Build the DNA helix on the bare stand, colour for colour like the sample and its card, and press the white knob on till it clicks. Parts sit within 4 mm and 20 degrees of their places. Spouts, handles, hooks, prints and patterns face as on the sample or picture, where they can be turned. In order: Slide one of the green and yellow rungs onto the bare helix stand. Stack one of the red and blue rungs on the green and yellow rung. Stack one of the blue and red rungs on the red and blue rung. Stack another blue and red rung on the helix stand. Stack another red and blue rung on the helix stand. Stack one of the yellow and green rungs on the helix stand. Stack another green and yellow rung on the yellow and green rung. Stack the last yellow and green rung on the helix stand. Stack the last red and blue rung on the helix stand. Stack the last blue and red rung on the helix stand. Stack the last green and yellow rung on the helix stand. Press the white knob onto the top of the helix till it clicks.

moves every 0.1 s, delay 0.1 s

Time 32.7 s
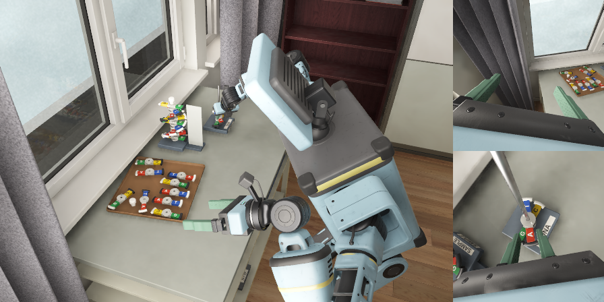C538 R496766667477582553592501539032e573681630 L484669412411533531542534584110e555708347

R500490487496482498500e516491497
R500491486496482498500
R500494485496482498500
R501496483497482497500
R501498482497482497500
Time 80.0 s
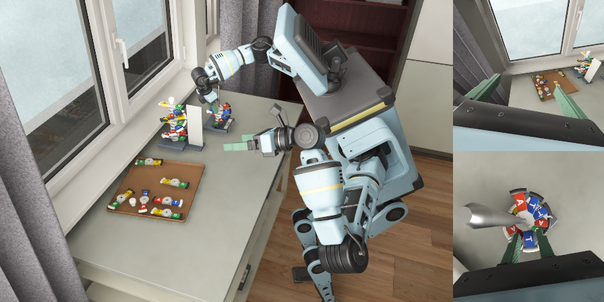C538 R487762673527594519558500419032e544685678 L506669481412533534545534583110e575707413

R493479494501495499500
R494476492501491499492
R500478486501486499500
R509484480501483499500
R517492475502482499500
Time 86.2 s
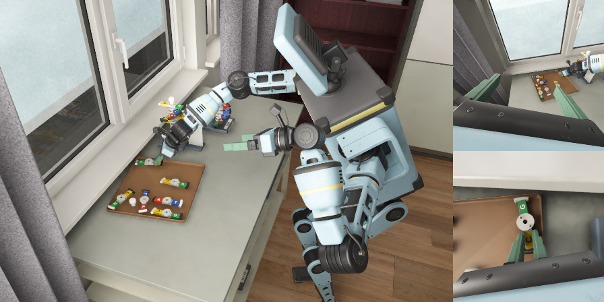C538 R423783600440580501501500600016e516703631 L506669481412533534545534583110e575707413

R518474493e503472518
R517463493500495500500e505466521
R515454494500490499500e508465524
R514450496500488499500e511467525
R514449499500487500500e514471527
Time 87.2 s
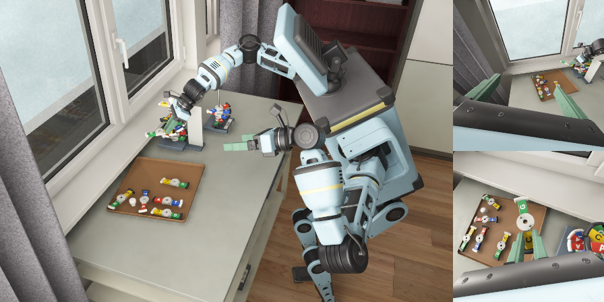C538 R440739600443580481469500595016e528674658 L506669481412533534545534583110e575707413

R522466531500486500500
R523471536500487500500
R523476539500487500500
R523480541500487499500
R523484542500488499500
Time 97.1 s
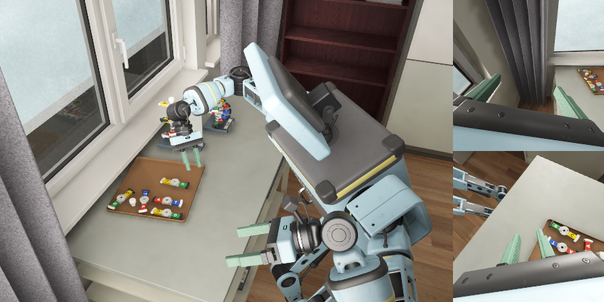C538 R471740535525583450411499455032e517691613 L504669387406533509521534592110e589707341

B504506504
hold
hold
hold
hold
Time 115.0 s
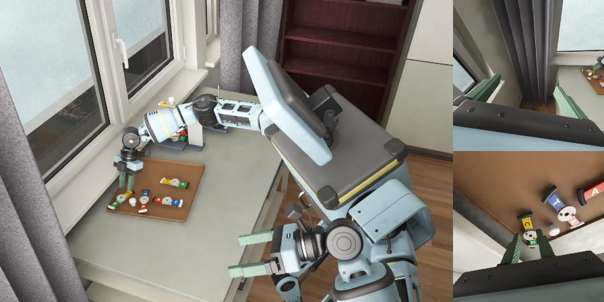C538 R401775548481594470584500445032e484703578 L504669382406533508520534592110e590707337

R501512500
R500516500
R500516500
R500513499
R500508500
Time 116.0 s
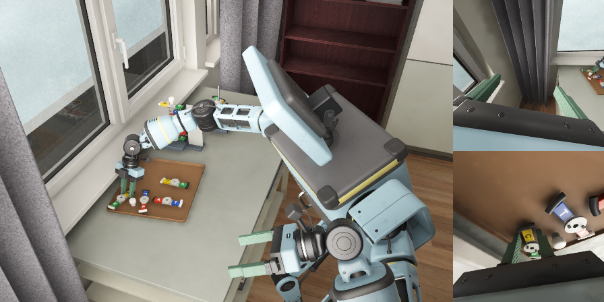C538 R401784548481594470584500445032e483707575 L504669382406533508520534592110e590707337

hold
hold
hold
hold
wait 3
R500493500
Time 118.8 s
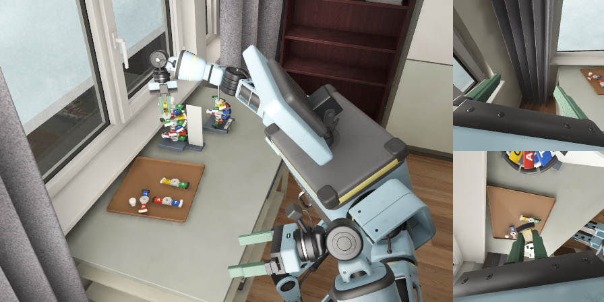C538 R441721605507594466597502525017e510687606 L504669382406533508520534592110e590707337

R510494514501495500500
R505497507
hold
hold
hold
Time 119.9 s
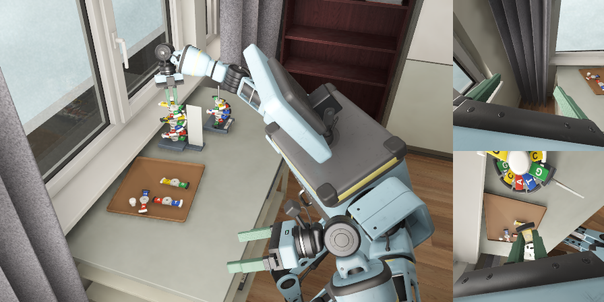C538 R447719615509594467596501529017e513686611 L504669386406533509521534592110e589707340

B484476484
B482473482
B480470480
B478467479
B476465478
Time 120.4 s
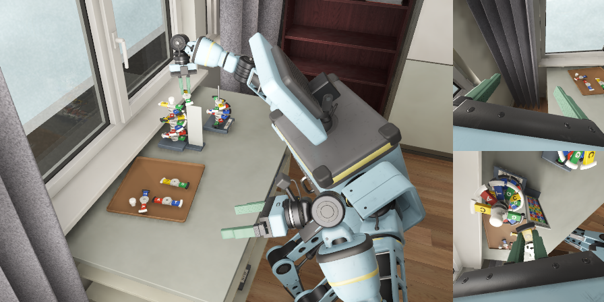C538 R460719641507594466597501523017e525686632 L502669409407533515527534590110e584707357

B476464477
B476464476
B476465477
B476466477
B477467478
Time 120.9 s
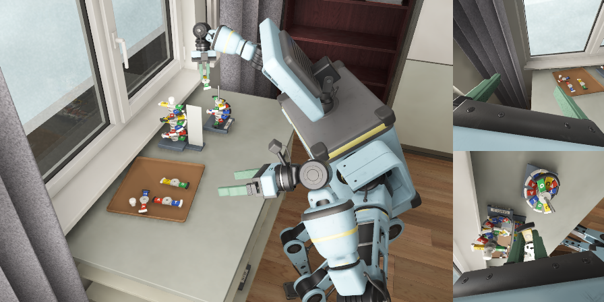C538 R480719676504594466599501514017e545686661 L501669441409533523534534588110e578707382

B479469480
B481472482
B484475484
B486479486
B489483489
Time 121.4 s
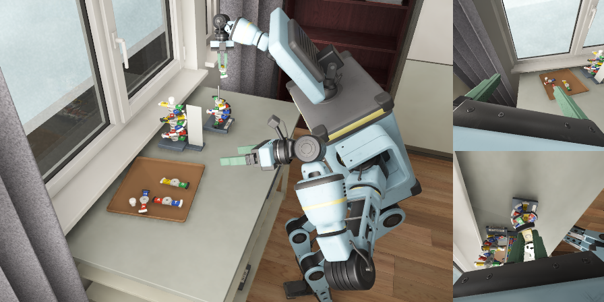C538 R500719703501594465600501507017e563686683 L503669467411533530541534585110e575707403

B491487492
B494492495
hold
hold
hold
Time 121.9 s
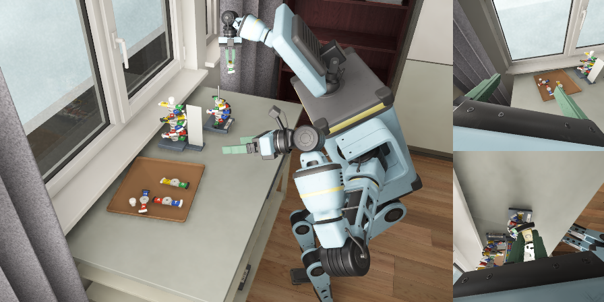C538 R508719713500594465600501504017e570686691 L505669477411533532543534584110e575707410

hold
hold
hold
hold
hold
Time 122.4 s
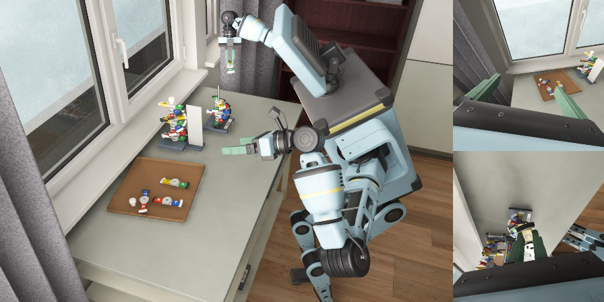C538 R507719712500594465600501504017e570686691 L504669476411533532543534584110e575707410

R500501498500498500500
R500502495500494500500
R500504489500490500500
R498505485500487500500
R495506483500485500500
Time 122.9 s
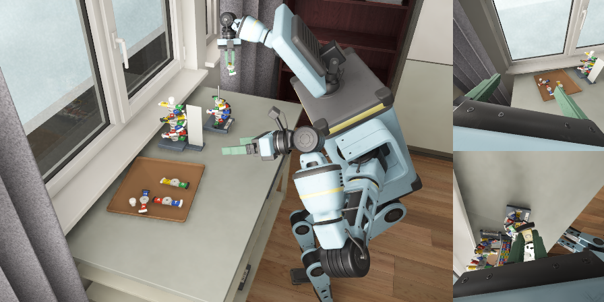C538 R507720709504594466599501515017e570687691 L504669476411533532543534584110e575707410

R493505482500483500500
R493504484500481500500
R495503487499481500500
R495502489499481500500e490496497
R494502489500481500500e490493496 Le503498498
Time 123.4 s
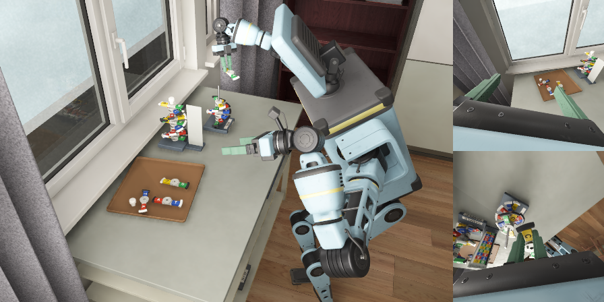C538 R504722700515594469588502548017e567687690 L504669476411533532543534584110e575707410

R493503488501482500500e489494496 Le498500501
R492502488500482500500e488496495
R492502489500483500500
R493502490500486500500
R495502493500490500500
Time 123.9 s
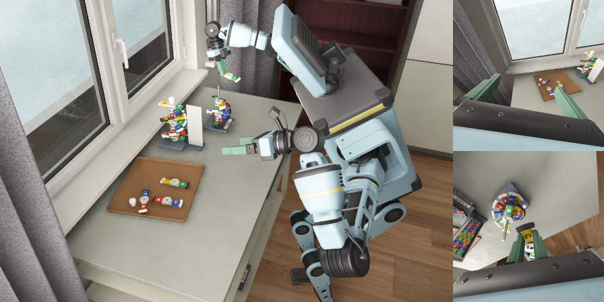C538 R500724694525594477567501574017e561684688 L504669476411533532543534584110e575707410

R497501495500493500500
hold
hold
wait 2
R499500500
hold
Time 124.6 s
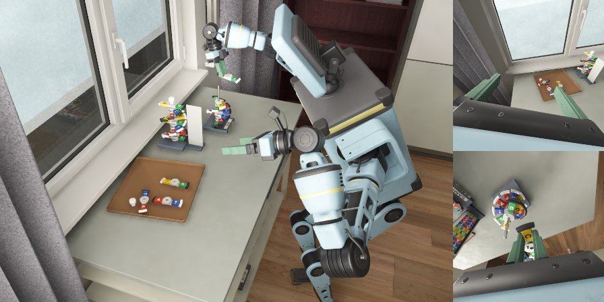C538 R499724692526594479560501580017e559684687 L504669476411533532543534584110e575707410

hold
hold
R497500497
R492501494
R486501489
R482502486
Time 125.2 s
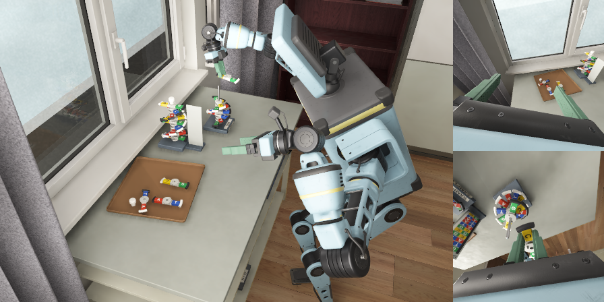C538 R498724691526594479560501580017e557684686 L505669476411533532543534584110e575707410

R481502485
R482502485500501500500
R485501488
R490501492
R496503497
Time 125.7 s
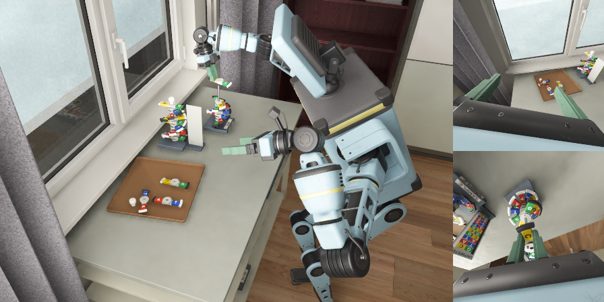C538 R488725683527594478561501579017e549683681 L504669476411533532543534584110e575707410

R499505500
R500507501
R500507500
R500504500
hold
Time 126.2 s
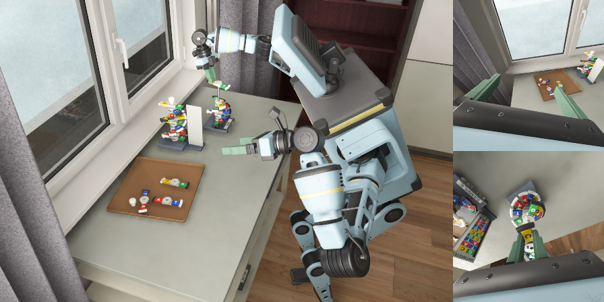C538 R487728682527594478561501579017e548684681 L504669476411533532543534584110e575707410

hold
R500512500
R500522500e501504502
R499526500e500503501
R499524500500500500500e499506500
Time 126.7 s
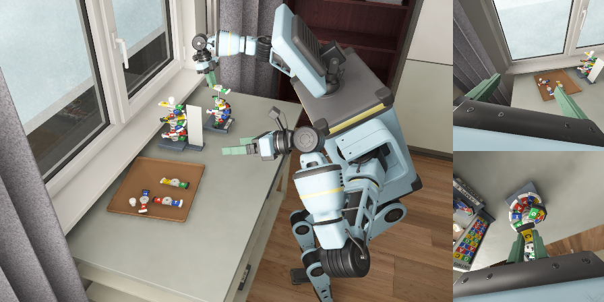C538 R487735682527594478561501579017e548685681 L504669476411533532543534584110e575707410

R499524500
R499523500
R499518500
R499513500
R499508500
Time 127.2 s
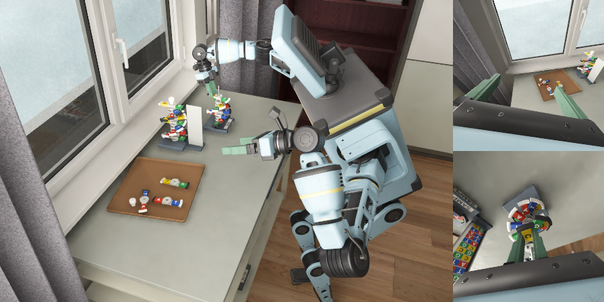C538 R487746682527594479561501579017e548689681 L505669476411533532543534584110e575707410

R499506500
hold
hold
hold
R499500500500500500515
hold
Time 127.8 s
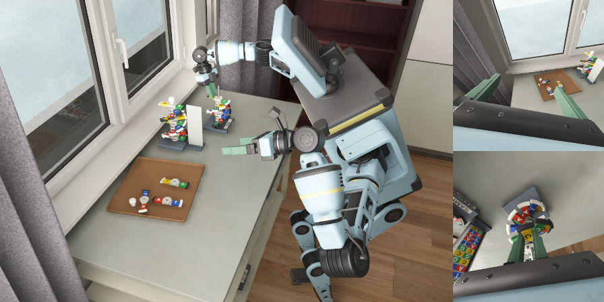C538 R487748682527594479561501579017e548690681 L505669476411533532543534584110e575707410

hold
hold
hold
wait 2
R499493501
R498486502
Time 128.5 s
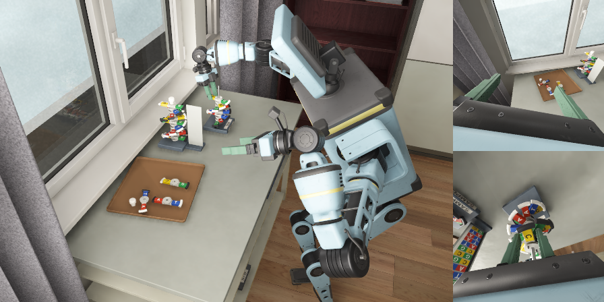C538 R487748682527594479561501579032e548690681 L504669476411533532543534584110e575707410

R496477499502499502500
R495472493503498504500
R499481476504497506500
R504495459505496506500
R507504452505496506500
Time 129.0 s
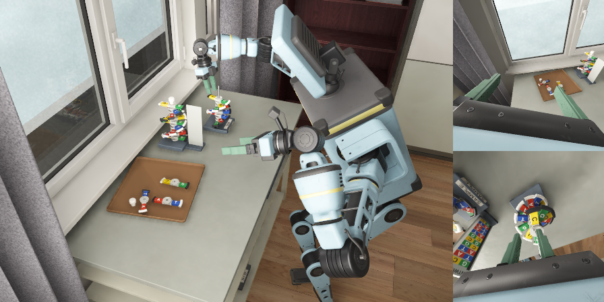C538 R486738675521597484558501582032e550686682 L504669476411533532543534584110e575707410

R507506450504496506500e509499505
R507507449504496506500e504498502
R507507449503496506500e500499500
R505508449503496506500e494500497
R502508449503497506500e488498494
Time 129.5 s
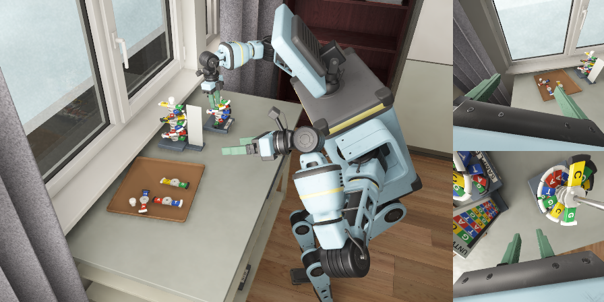C538 R491741647510599494551500586032e555686685 L504669476411533532543534584110e575707410

R499509449504497506500
R496509450504496507500
R493510450503496507500
R489511451503496507500
R485512452503496507500
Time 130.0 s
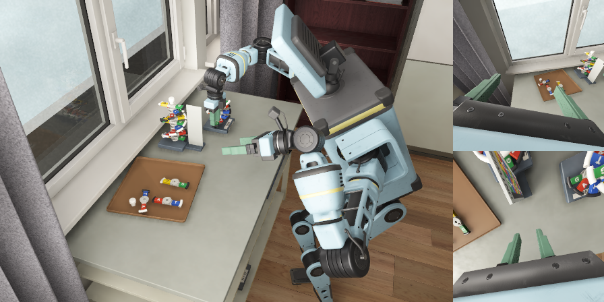C538 R489746619497600501545500589032e543686678 L504669476411533532543534584110e575707410

R481512453503496507500e466500469
R478512454503496507500e467499466
R477512455503496507500e468501462
R476513456503496507500e471504461
R475513456503496507500e473506458
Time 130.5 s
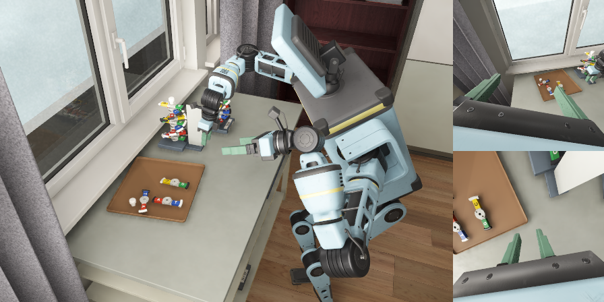C538 R479753593484598507538500592032e525686659 L504669476411533532543534584110e575707410

R475512456503496507500e476507457
R475512455502496507500e479507455
R475513455502497508500e483507455
R475512456502497508500
R475512456502496507500
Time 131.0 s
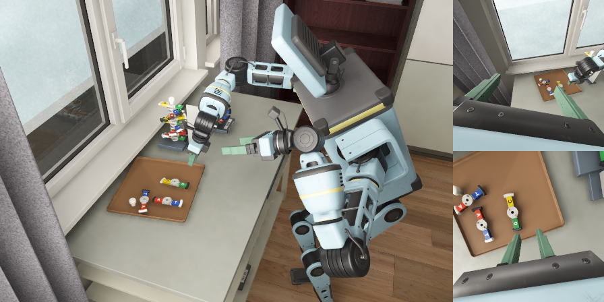C538 R466760568470595510532500595032e513690634 L504669476411533532543534584110e575707410

R475512456502496507500
R475514456502496508500
R476515458502496508500
R480518465502496508500
R484520473502497507500
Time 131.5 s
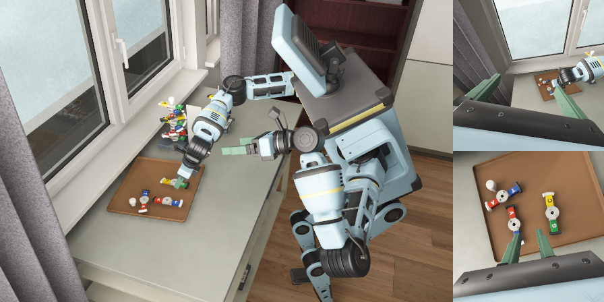C538 R453768544457590511525501597032e510697606 L504669476411533532543534584110e575707410

R489518483501498505500
R493514491501498503500
R496508498
hold
hold
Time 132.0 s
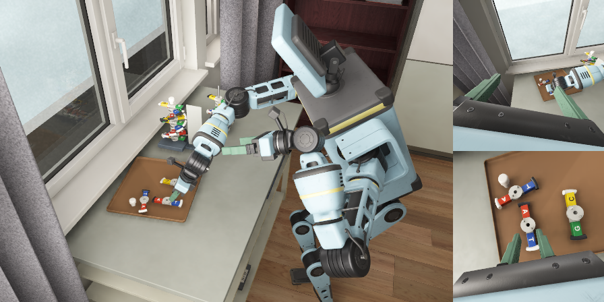C538 R449775537451587511522500598032e513704594 L504669476411533532543534584110e575707410

hold
hold
R502505500
R503512499499500500500
R502516499
R501517500
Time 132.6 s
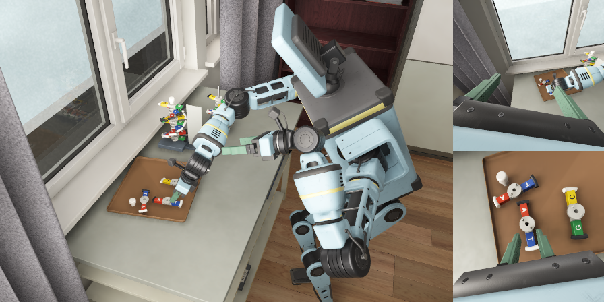C538 R450778537451587510522501598032e513705594 L504669476411533532543534584110e575707410

R501514500
R500508500
R500504500
R500502500
R500501500
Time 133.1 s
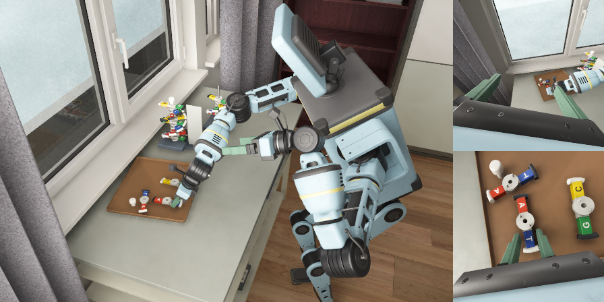C538 R450784537451587510522501598032e514709593 L504669476411533532543534584110e575707410

hold
R500500500500500500468
hold
hold
hold
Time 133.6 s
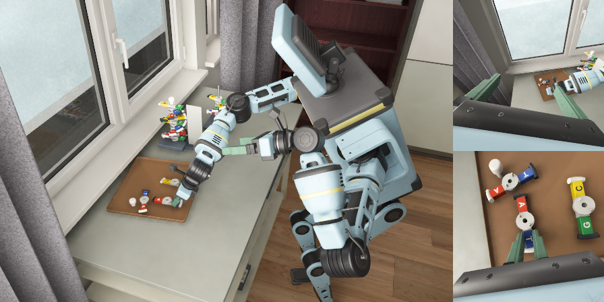C538 R450784537451587510522501598017e514709593 L504669476411533532543534584110e575707410

hold
hold
R500493500
R500484501
R501474504500499500500
R504467508e493474519
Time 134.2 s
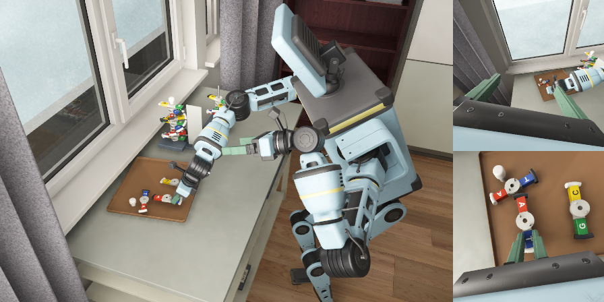C538 R450779537451587510521501598017e514707594 L504669476411533532543534584110e575707410

R508461518500499500500
R512461528501498500500
R516466536
R518472541500499499500
R519474543500498499500
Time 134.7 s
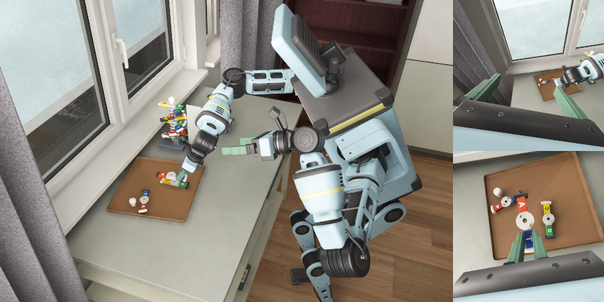C538 R456759551450586509518501598017e510692612 L504669476411533533543534584110e575707410

R519475544500498499500
R519476544500498500500e514479548
R520475544e518480548
R520475543500499499500
R519475543500498499500
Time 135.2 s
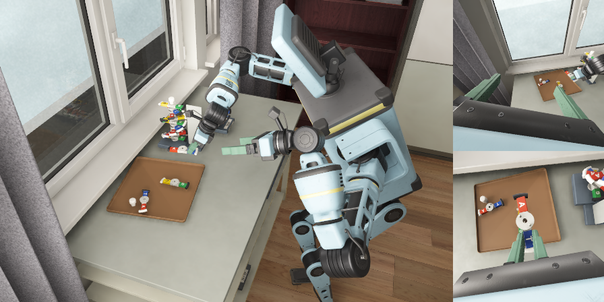C538 R466745575450586507515501599017e516681640 L504669476411533533543534584110e575707410

R519475543
R519475544501498500500
R519475544e534492540
R519476543500498499500e538492539
R519477544500498499500
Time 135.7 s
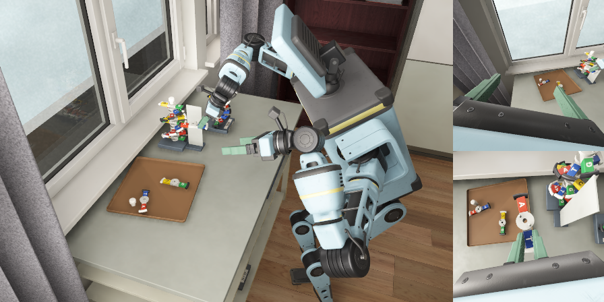C538 R476731599450586505511501599017e531676665 L504669476411533532543534584110e575707410

R519479545500498500500
R519482546
R519485547500499500500
R518489548500498500500
R518492549501498500500
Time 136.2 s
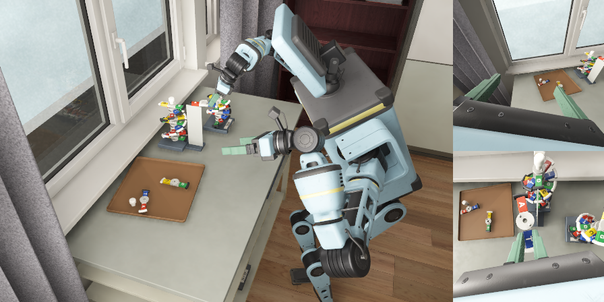C538 R486721625449586503507501600017e556679685 L504669476411533533543534584110e575707410

R518496550501498499500
R517499550
R517504550500498500500
R516507549e544523503
R514507544500499500500e535521501
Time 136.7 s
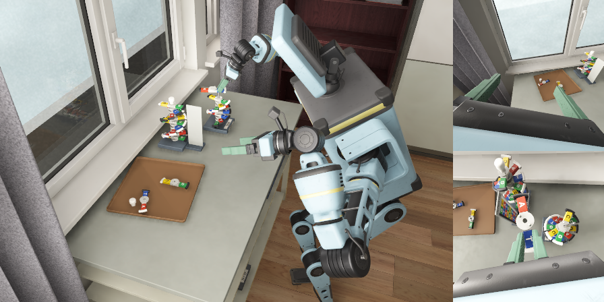C538 R495721653450586501504501600017e582690694 L504669476411533532543534584110e575707410

R511506537500499500500
R508505528501499500500
R506503518
R503501508
hold
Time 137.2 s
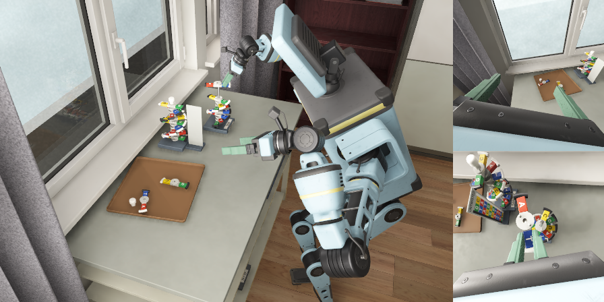C538 R500723669449586501502500600017e596698694 L504669476411533532543534584110e575707410

hold
hold
R500500500
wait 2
R500500504
R501501509
R502503514
R503503516500500499500
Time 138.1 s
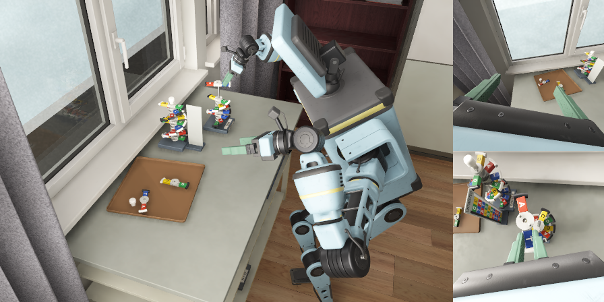C538 R500724671449586501502500600017e597698694 L504669476411533532543534584110e575707410

R502503514
R501502510
R501503506
R501504502
R500506500e499505499
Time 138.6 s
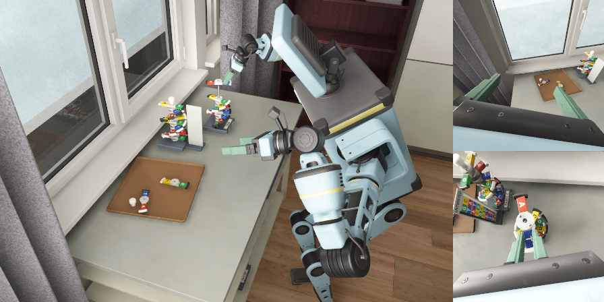C538 R501725677450587501502500600017e600699694 L504669476411533532543534584110e575707410

R500509499e500506499
R500516500e503503499
R500524500
R500527500
R500527500
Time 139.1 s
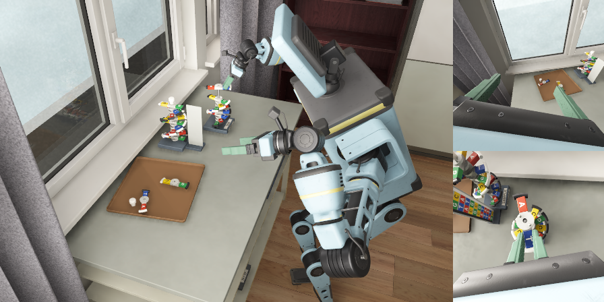C538 R500733677450587501502500600017e601701693 L504669476411533532543534584110e575707410

R500520500
R500513500
R500508500
R500505500
R500503500
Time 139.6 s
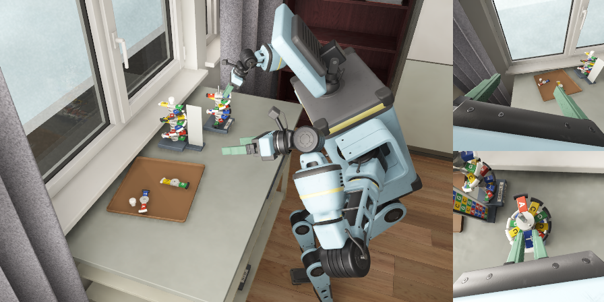C538 R500743677450587501502500600017e603701693 L504669476411533532543534584110e575707410

hold
hold
hold
R500499500500499500515
hold
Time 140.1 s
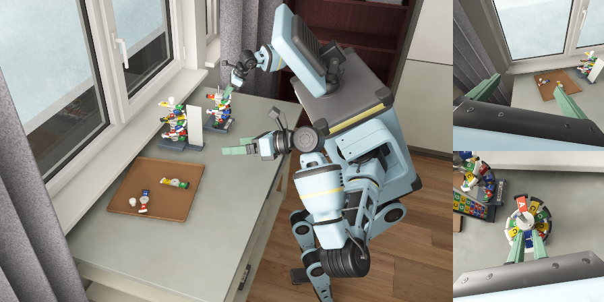C538 R500744677450587501502500600019e603701693 L504669476411533532543534584110e575707410

R500500500
hold
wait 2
R503494499
R506487498e504503499
R508478493500496500500e505504499
